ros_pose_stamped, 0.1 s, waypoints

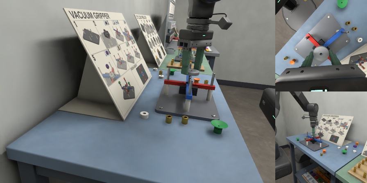R 444 75 108, 0 0 -100, 54 84 0, 53. Camera 426 703 257, 27 -89 -36, -95 -31 5
pose: {position: {x: 0.4445, y: 0.0748, z: 0.1078}, orientation: {x: -0.283, y: -0.959, z: 0.001, w: 0.000}}
gripper: {position: 0.0527}

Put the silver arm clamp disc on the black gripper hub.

pose: {position: {x: 0.4445, y: 0.0748, z: 0.0878}, orientation: {x: -0.286, y: -0.958, z: 0.001, w: 0.001}}
gripper: {position: 0.0447}
